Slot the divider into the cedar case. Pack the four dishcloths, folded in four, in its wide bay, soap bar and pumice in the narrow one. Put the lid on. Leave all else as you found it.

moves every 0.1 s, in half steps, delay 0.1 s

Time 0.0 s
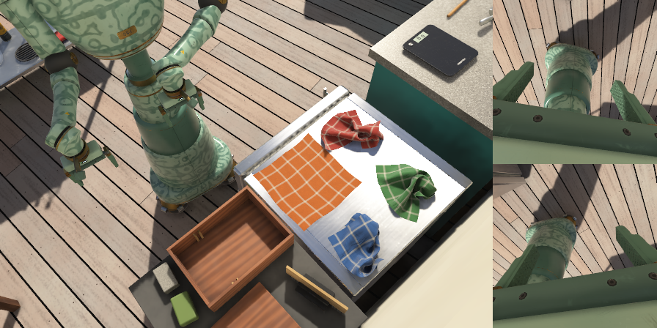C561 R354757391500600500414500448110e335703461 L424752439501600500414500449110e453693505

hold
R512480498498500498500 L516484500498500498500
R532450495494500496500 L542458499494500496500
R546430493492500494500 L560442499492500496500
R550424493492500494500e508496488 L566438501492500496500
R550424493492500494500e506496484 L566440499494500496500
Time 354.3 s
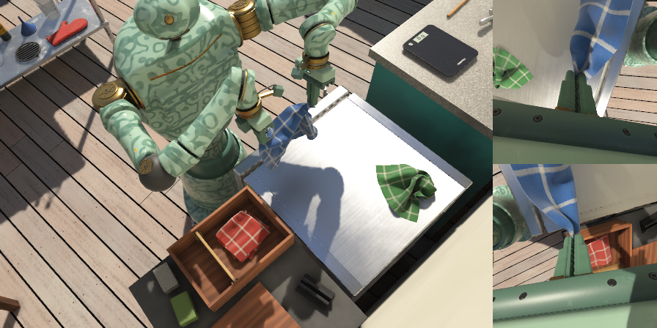C561 R488725393518598489561480424002e425697358 L525725423497596471438521576003e553693502

hold
hold
hold
hold
hold
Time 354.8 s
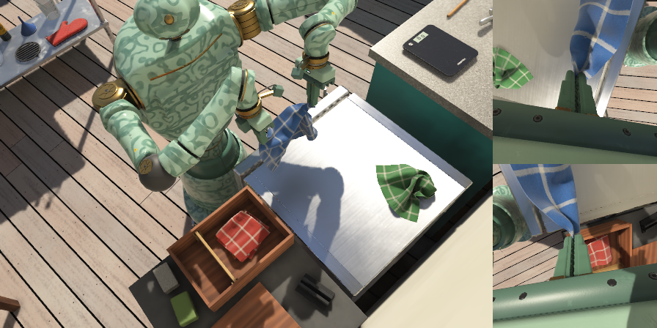C561 R488725393518598489561480424002e425697358 L525725423497596471438521576003e553693502

hold
hold
hold
hold
hold
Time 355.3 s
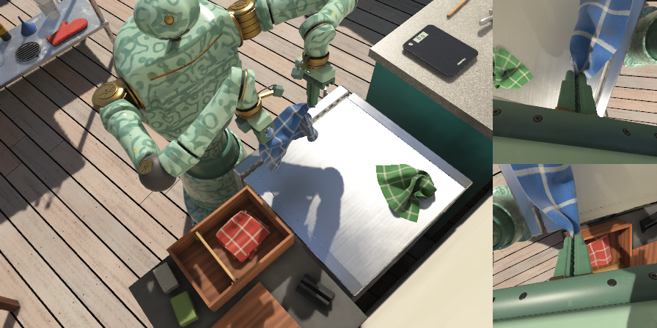C561 R488725393518598489561480424002e425697358 L525725423497596471438521576003e553693502

hold
hold
hold
hold
hold
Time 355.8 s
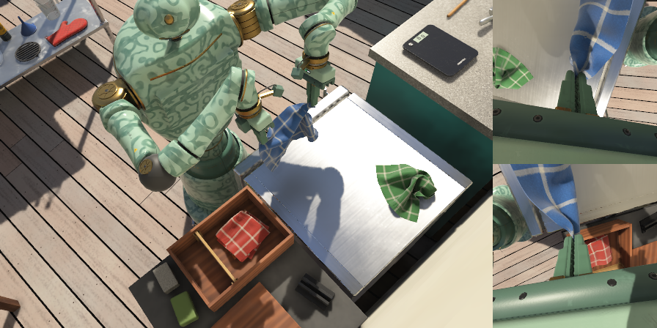C561 R488725393518598489561480424002e425697358 L525725423497596471438521576003e553693502

hold
hold
hold
hold
hold
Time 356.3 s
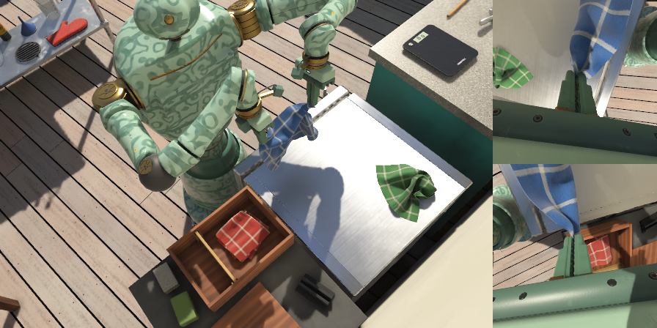C561 R488725393518598489561480424002e425697358 L525725423497596471438521576003e553693502

hold
hold
hold
hold
hold
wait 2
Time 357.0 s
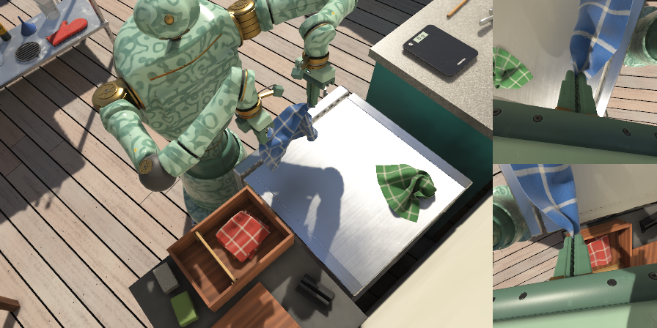C561 R488725393518598489561480424002e425697358 L525725423497596471438521576003e553693502

hold
hold
hold
hold
hold
hold
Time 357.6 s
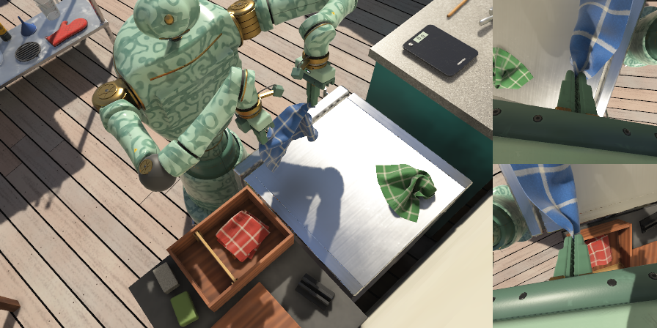C561 R488725393518598489561480424002e425697358 L525725423497596471438521576003e553693502

R512500478 L514500480
R525500456 L529502459
R533502443 L537504449
R533502445 L537504451498502500500
R531500447e512522506 L537502453
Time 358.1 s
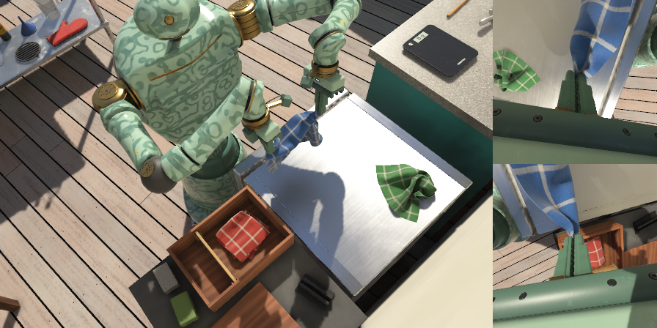C561 R493726384518598489561480424002e425700358 L531725415496596472438520576003e553694497

R529500449 L535504453
R527510453 L531510457500500498500
R525518460 L527518461502498498500
R523522466 L523522466504498498500
R523520468498500498500 L523522468
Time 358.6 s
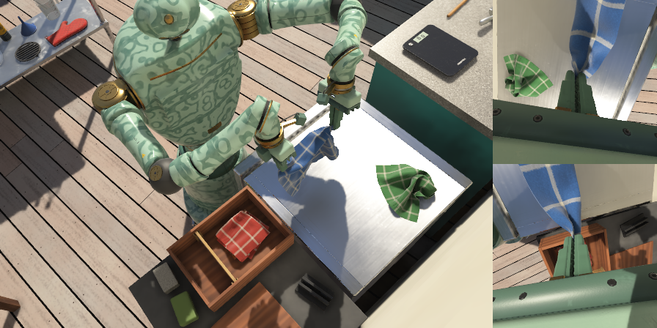C561 R501729371518598489561480424002e428706360 L540729403497596473438519576003e553696487

R523522466 L523522468504500500500
R521524470e516534514 L521524472504500500500
R506534490 L508534488508500502500
R488542512500500500500 L494546508510500504500
R478546524502500502500 L484552518512500506500
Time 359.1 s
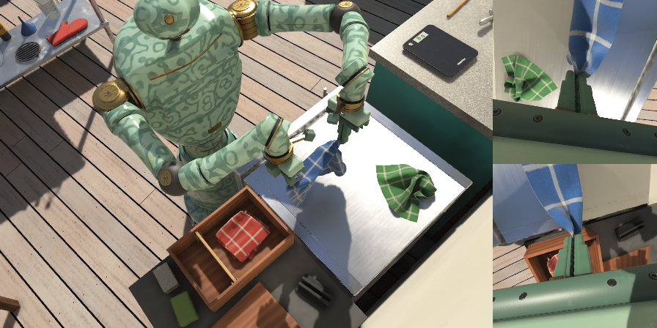C561 R505737365518598489562480424002e431714362 L544737397495598479438514577003e552699479

R477548526 L482552520514500508500
R479550526504502502500 L484552520516500508500
R481550526504500502500 L484550518514500508500
R479544528502500504500 L482548522514500508500
R475540528e486532498 L478542524514502506500
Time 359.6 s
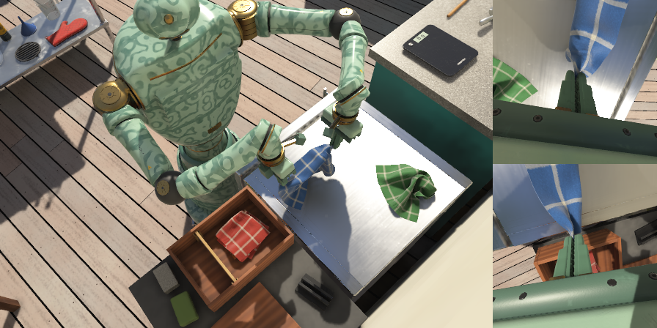C561 R499750372517598491562482423002e426723360 L540751402489599491437500578003e552704478

R475538530502500502500 L479538526512502506500
R475540530 L479538526512500506500
R477540528502500502500 L481538526514500506500
R477540530504500502500 L481540526514500506500
R475538530 L478540524514500508500
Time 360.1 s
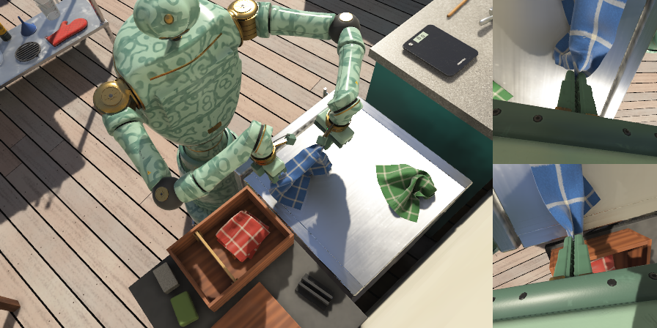C561 R493761380515599492562485423002e422731360 L535762409484599503438487577003e552708479

R475538528 L478538524514500508500
R477540530e486534508 L478536524514502506500
R477542532502500502500e488536510 L480534524512502506500
R477542532e486534508 L481534526514502508500
R477540532e486532508 L481534526514500508500
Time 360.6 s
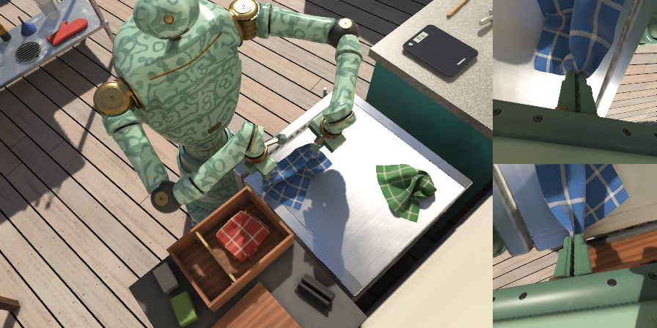C561 R486772388514599494562486423002e418740361 L529773415478596516440474575003e552713478

R477540530 L480532524514500508500
R477538528 L480532522514500508500
R484524518 L488520514
hold
hold
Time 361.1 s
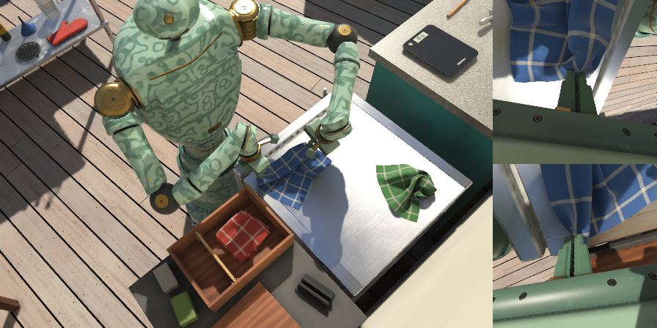C561 R481781395514599494562486423002e414747363 L525780420473593525442463572003e551717477

hold
hold
L498508504
L496518506502502500500
L496522508
L498520506502502498500
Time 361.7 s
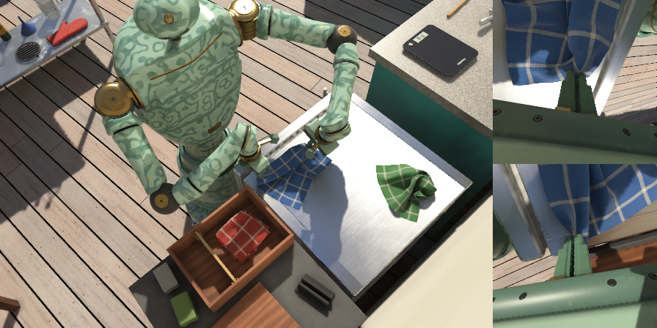C561 R482781395514599494562487423002e414747363 L525782421473593526442462572003e551718477

L502518502496500492500
L506514498488500484500
L506512496484502482500
L506512496484502482500
L506512494482500482500
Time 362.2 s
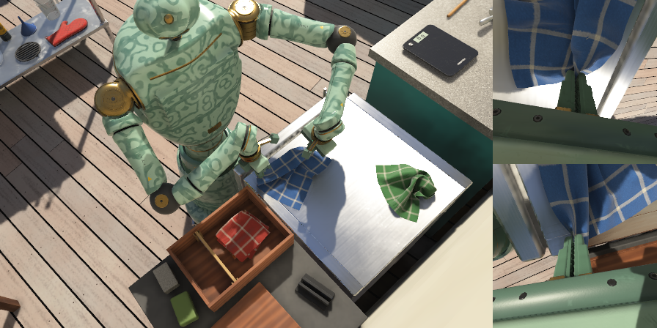C561 R482781395514599494562487423002e414747363 L526787421483597519439475576003e551720479

L508512494480500482500
L508512494478500482500
L506510494480500482500
L504504496486500488500
hold
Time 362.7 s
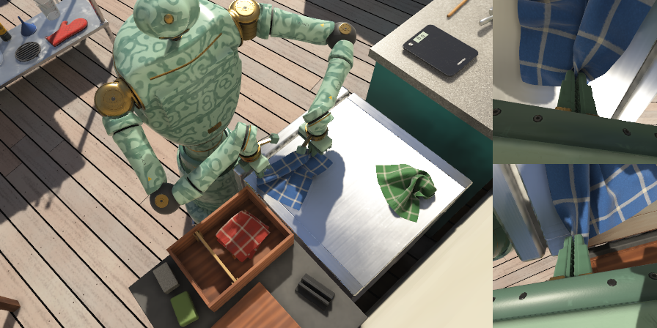C561 R482781395514599494562487423002e414747363 L528790419499600501437499578003e552722485

hold
hold
L502504498496500494500
L504506496490500490500
hold
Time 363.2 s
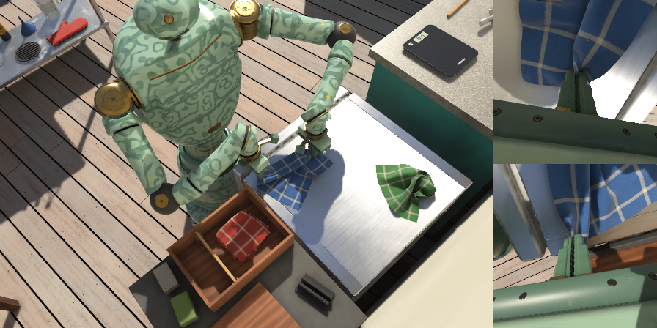C561 R481781395514599494562487423002e414747363 L528790419502600498437503578003e552723486

L500502498496500498500
L500502498
hold
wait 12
L500502500500500498512
hold
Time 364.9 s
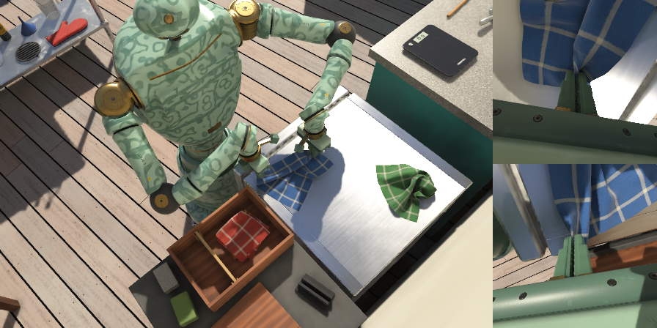C561 R481781395514599494562487423002e414747363 L529791418504600495437507578003e552723487

L500500500500500500500
hold
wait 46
L498500502500500500513
hold
L500500500
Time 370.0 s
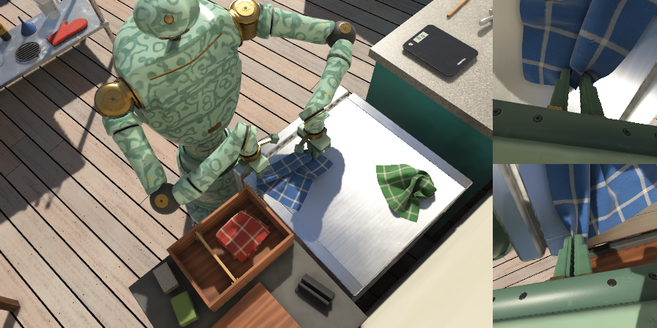C561 R482781395514599494562487423002e414747363 L529791418504600495437507578021e552723487

hold
hold
hold
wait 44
L500500502500500500512
hold
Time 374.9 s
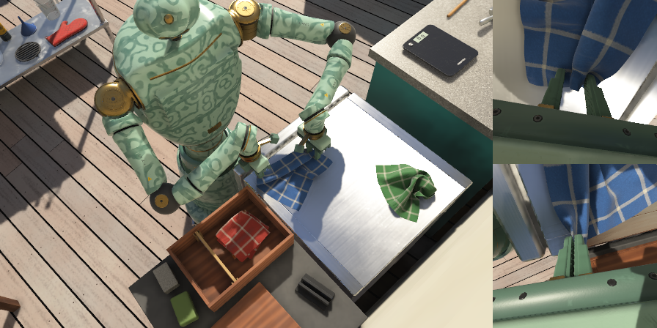C561 R482781395514599494562487423002e414747363 L529791418504600495437507578029e552724487

L498500500
hold
hold
hold
L498480504502500502505
L494462508504500504510
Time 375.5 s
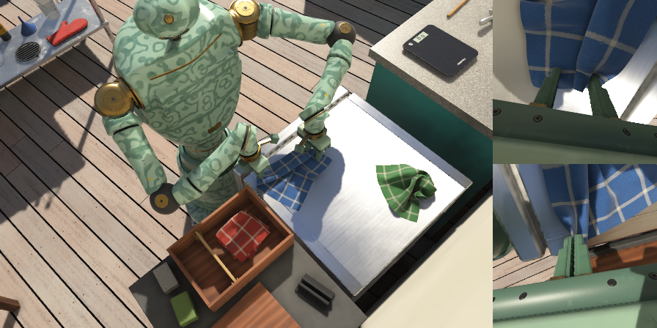C561 R482781395514599494562487423002e414747363 L529791418504600495437506578040e552724487

L484458514506500504500
L476464520508500504500
L484480516
L494492506502500502500
hold
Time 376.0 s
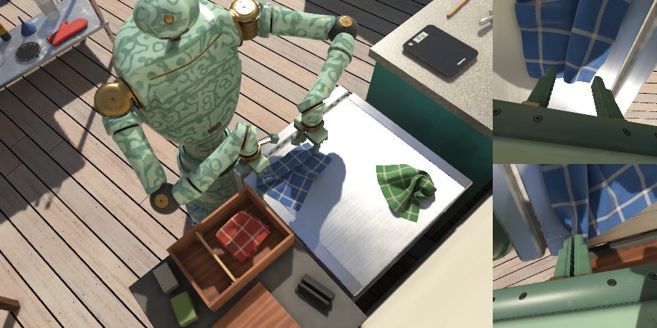C561 R481781395514599494562487423002e414747363 L525782422501600500437501578050e553718487

L500500500
L500500502500502500497
L498502508498512500500
L496504514498522498497
L496504516498528498500
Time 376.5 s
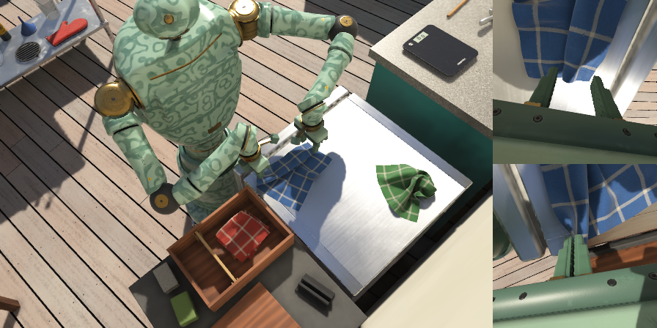C561 R482781395514599494562487423002e414747363 L525783423500600499440501580047e553719488

L496504518496530498497
L498506518496528500500
L496506518498528500497
L498506516498530498500
L496506516496530498500
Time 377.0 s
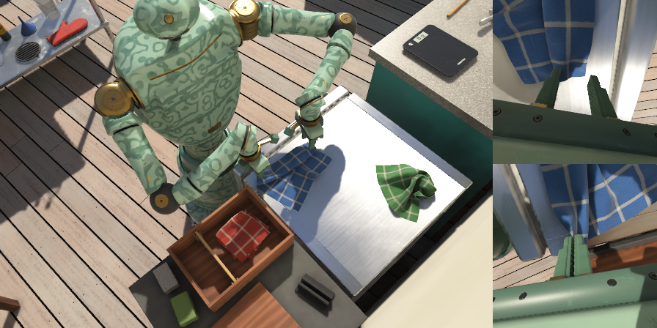C561 R482781395514599494562487423002e414747363 L524784427501600497463503593038e554720494

L496520516498526500500
L496532512500522500500
L496526506500514500500
hold
hold
